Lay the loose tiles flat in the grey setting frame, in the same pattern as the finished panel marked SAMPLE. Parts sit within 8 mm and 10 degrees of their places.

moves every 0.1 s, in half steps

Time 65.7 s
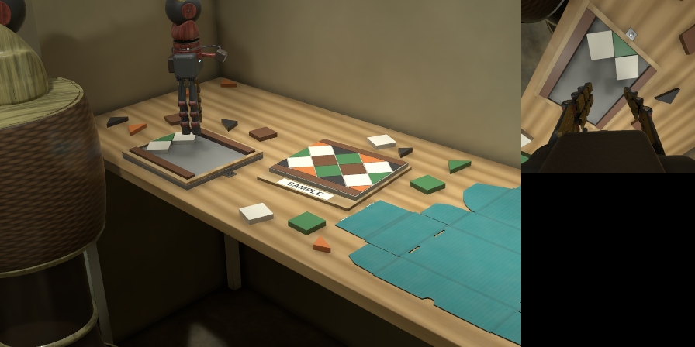C527 R450665648501600501516499599065e410501629

R559492410498554500500
R559494410498556500500
R557496409499556498500
R559496410499556498500
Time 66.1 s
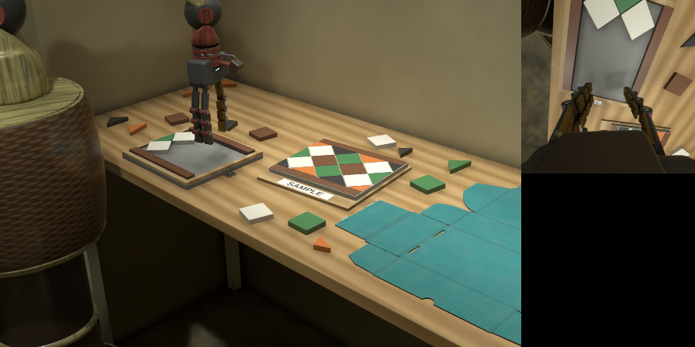C527 R463664629501600501554499584065e416501617

R560498408498556500500
R559498410498556500500
R557500409498556500500
R559498410498556500500
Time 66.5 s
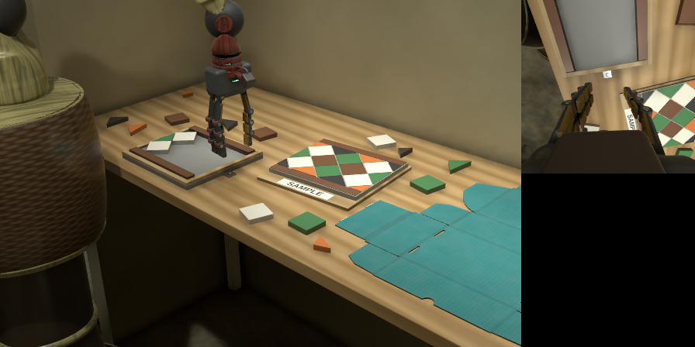C527 R476665609500600501583499555065e422504606

R559498410498556500500
R559498411498556500500
R559496411497556497500
R557496411497556497500
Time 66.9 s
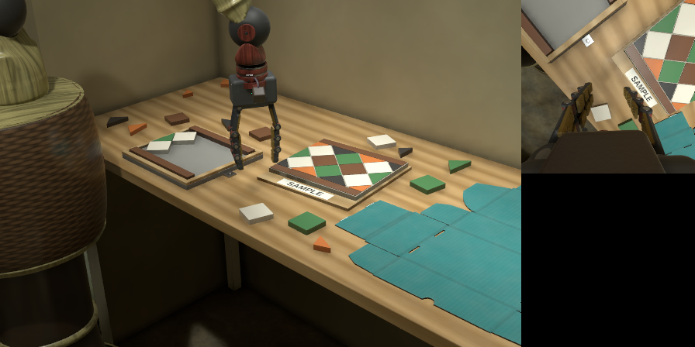C527 R489665589501600501599499516065e428509596

R557498411498556500500
R559502411500556500500
R556508413498554500500
R556512415498554500500
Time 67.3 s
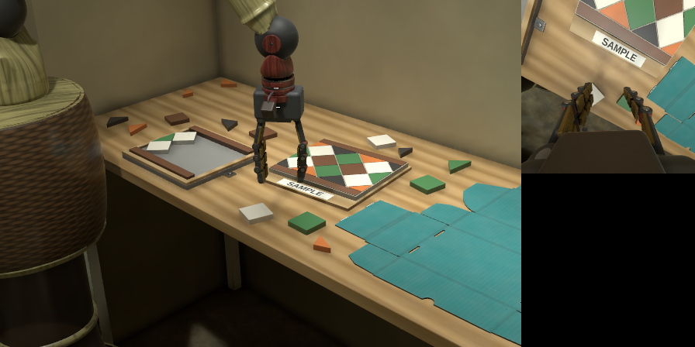C527 R502666569500600500597500474065e435516585

R550520422499554498500
R543530432499554498500
R527538455498554500500
R513536479498550500500
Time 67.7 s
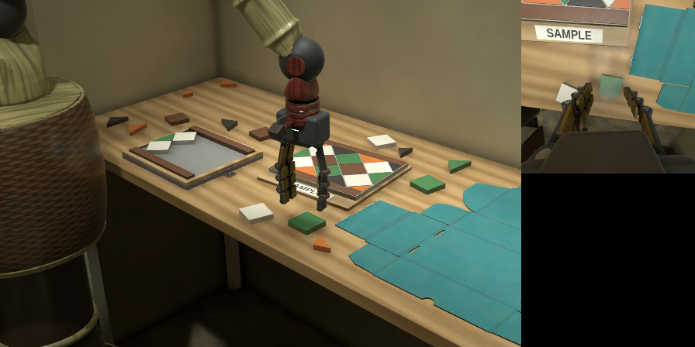C527 R511672556500600500581500442065e442526577

R501526494499534498500
R498512500499518498500
hold
R498498501
